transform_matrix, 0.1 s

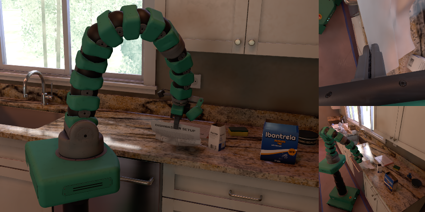R 446 27 162, 9 32 -94, 61 73 31, 2. Camera -260 -1191 619, 44 86 -26, 89 -45 3
matrix: -0.788 0.609 0.091 0.446 0.602 0.732 0.319 0.027 0.127 0.307 -0.943 0.162; gripper: 0.002

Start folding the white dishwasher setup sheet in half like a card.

matrix: -0.758 0.652 0.004 0.433 0.635 0.738 0.228 0.024 0.145 0.175 -0.974 0.193; gripper: 0.000
